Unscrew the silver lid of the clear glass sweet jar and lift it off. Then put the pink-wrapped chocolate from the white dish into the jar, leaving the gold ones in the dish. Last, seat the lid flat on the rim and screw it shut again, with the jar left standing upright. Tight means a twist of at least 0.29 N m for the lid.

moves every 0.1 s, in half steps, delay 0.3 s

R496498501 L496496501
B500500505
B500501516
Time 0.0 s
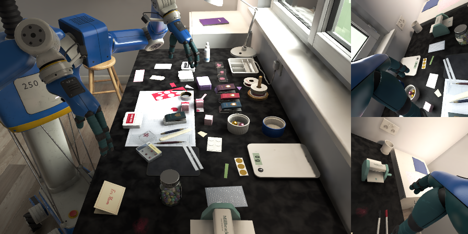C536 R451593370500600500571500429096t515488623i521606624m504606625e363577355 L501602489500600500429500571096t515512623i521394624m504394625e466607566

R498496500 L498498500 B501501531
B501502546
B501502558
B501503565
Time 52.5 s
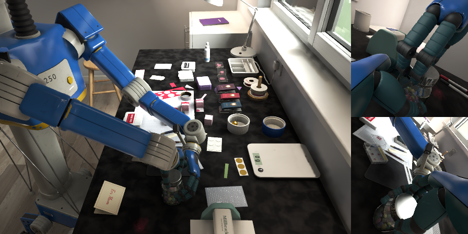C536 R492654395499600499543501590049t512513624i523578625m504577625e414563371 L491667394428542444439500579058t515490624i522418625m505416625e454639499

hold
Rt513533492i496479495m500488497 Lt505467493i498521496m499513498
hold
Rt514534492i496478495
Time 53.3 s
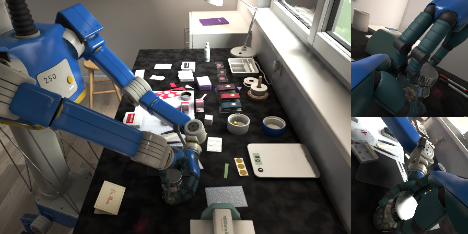C536 R492654395500600500555500584048t509514624i522577625m504577625e412562369 L491667394427542445440500580057t515489624i521418625m504415625e454639498

Rt506514499i499491499m500495499 Lt503487499i499509499m500506499
Rt499500500i500501500m500501500 Lt500501500i500499500m500499500
Rt499497500i500502500m500503500 Lt500502500i500497500m500497500
Rt500496500i500504500m500505500 Lt500504500i500496500m500496500
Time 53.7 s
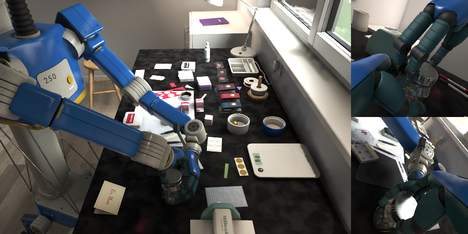C536 R492654395500600500554500584049t510514624i522578625m504577625e412562369 L491667394427542446440500580057t515489624i521418625m504415625e454639498

Rt503488499i499512500m500513500 Lt500513500i500488500m500487500
Rt504490500i499514500m500511500 Lt500517500i500485500m500485500
Rt504494500i499507500m500506500 Lt500512500i500489500m500492500
Rt503500500 Lt501504500
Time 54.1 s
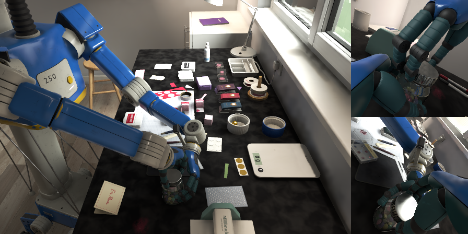C536 R492654395500600500556500583057t509510624i522582625m504582625e412561369 L491668394428542445439500579065t515493624i521414625m504411625e454640499

Rt502501500i500498500 Lt501499500
Rt501501500
R498490502i500499500 L503494506t500499500
R498478502 L508490511
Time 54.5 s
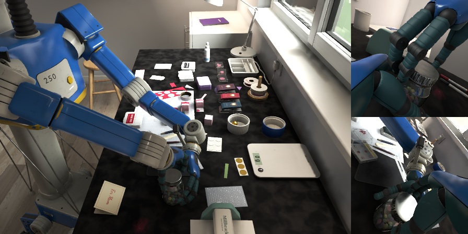C536 R492654395500600500556500583073t514502624i521591625m504590625e412561369 L491668394428542445439500579092t515507624i521400625m504400626e454640499

R498454502 L520480519
R499430504 L529472527
R499416504e482466503 L539466536
R499412504e480470499 L546462541
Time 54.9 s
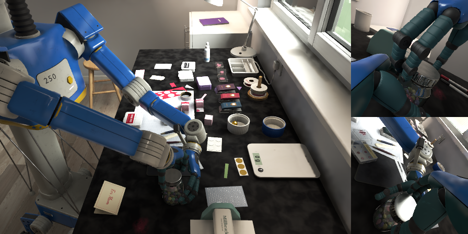C536 R492653395500600500556500583072t515503624i521591625m504590625e412560369 L492667395428542444439500579090t515506624i521400625m504401626e454639499

R500428502 L545462539
R500448502 L543464535
R498472502 L533472529
R498486502 L524478520
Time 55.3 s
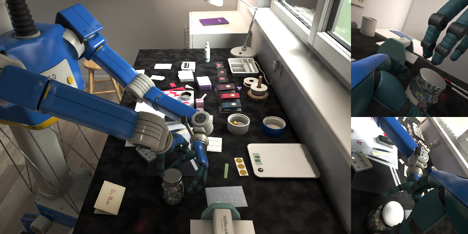C536 R492636395500600499556500583072t515503624i521590625m504590625e407552370 L501661402428542444439500579090t515506624i521400625m504401626e459635502

L510488512
hold
hold
hold
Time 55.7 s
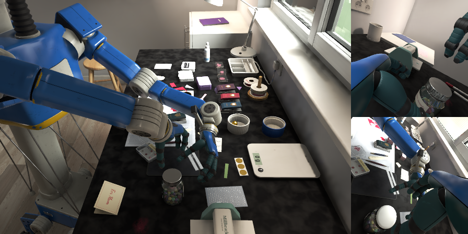C536 R492631395500600499556500583072t515503624i521590625m504590625e406551370 L507656407428542444439500579090t515506624i521400625m504401626e462631503

hold
hold
L496498503
hold
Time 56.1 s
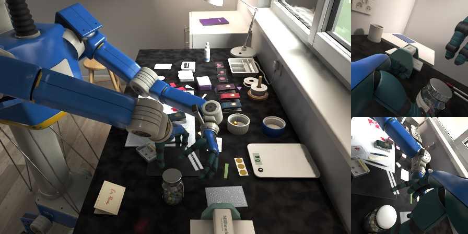C536 R492631395500600500556500583072t515503624i521590625m504590625e406551370 L507656407428542444439500579090t515506624i521400625m504401626e462631503

hold
hold
hold
hold
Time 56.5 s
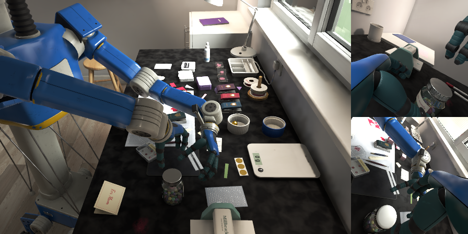C536 R492632395500600500556500583072t515503624i521590625m504590625e406551370 L507656407428542444439500579090t515506624i521400625m504401626e462631503

hold
hold
hold
hold
hold
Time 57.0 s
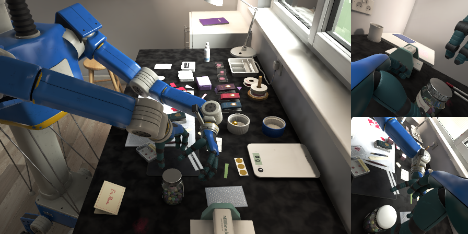C536 R492632395500600500556500583072t515503624i521590625m504590625e406551370 L507656407428542444439500579090t515506624i521400625m504401626e462631503

hold
hold
hold
hold
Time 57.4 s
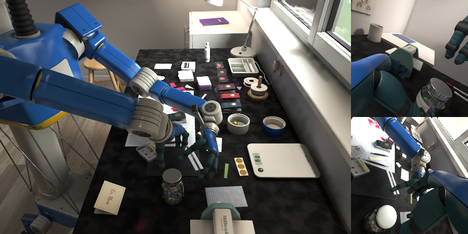C536 R492632395500600500556500583072t515503624i521590625m504590625e406551370 L507656407428542444439500579090t515506624i521400625m504401626e462631503

hold
hold
hold
hold
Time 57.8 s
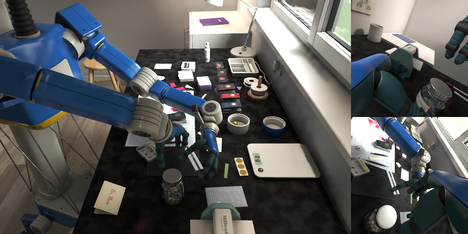C536 R492632395500600500556500583072t515503624i521590625m504590625e406551370 L507656407428542444439500579090t515506624i521400625m504401626e462631503

done
